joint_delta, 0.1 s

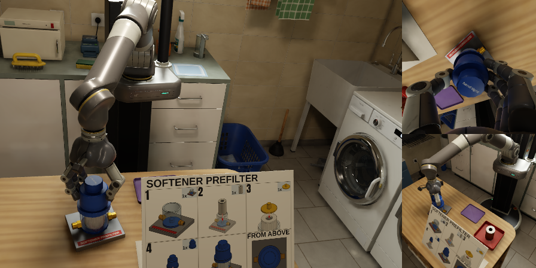R joints 15 49 -18 69 -6 76 72, 673 -295 146, 0 0 -100, -62 -79 0, 70, tips 0 -45 176, 30 40 178, 0 49 178, -30 38 178. Torso joints 776. Camera 1481 -435 814, -76 42 -49, 42 90 13

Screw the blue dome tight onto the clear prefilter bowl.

R464512433498553509734485t500524495i500489498m500481498r500492499
